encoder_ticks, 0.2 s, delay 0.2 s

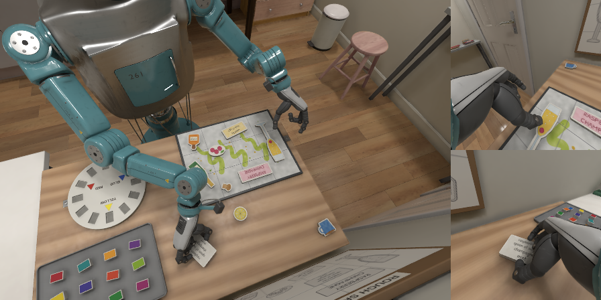R joints 62 0 -42 59 -13 -87 118, 707 -143 9, 49 13 -86, 25 -97 -1, 33, tips 15 14 111, 15 79 110, 6 44 70. L joints 34 35 -10 122 20 -94 78, 563 302 108, 36 -36 -86, -69 -72 1, 48, tips 15 -3 124, 15 -90 125, 6 -43 74. Torso joints 229. Base. Camera 754 -98 676, -37 27 -89, 56 83 2
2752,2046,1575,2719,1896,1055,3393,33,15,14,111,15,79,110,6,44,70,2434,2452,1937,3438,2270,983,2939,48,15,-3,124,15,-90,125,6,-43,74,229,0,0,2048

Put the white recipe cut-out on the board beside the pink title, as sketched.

2758,2048,1581,2738,1899,1036,3381,18,16,20,110,16,73,109,6,44,65,2434,2452,1937,3438,2270,983,2939,48,15,-3,125,15,-90,125,6,-43,74,229,0,0,2048
